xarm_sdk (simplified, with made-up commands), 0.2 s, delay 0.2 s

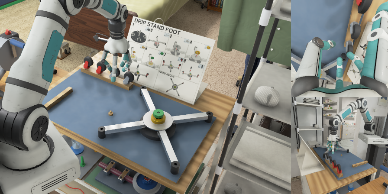R 572 341 145, 0 0 -100, 92 -39 0, 44, tips 0 -30 147, 109 -35 132, 18 25 146, -18 25 147, -105 -34 136. Base. Camera -55 -645 908, 49 61 -62, 80 -60 5
arm.set_servo_cartesian([572.4, 341.1, 144.6, -179.9, 0.0, 67.3])
arm.set_gripper_position(239)
arm.move_thumb(0.0, -29.9, 146.5)
arm.move_index(109.4, -35.1, 132.5)
arm.move_middle(17.5, 24.5, 146.2)
arm.move_ring(-17.8, 25.1, 146.6)
arm.move_little(-104.8, -34.1, 136.3)
base.move(0.0, 0.0, 0.0)

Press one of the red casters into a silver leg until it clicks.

arm.set_servo_cartesian([573.1, 454.6, 134.2, -179.9, -0.3, 102.9])
arm.move_thumb(0.0, -29.5, 146.0)
arm.move_index(112.5, -36.0, 129.3)
arm.move_middle(17.5, 24.7, 146.2)
arm.move_ring(-17.1, 24.6, 145.9)
arm.move_little(-111.3, -36.1, 130.2)
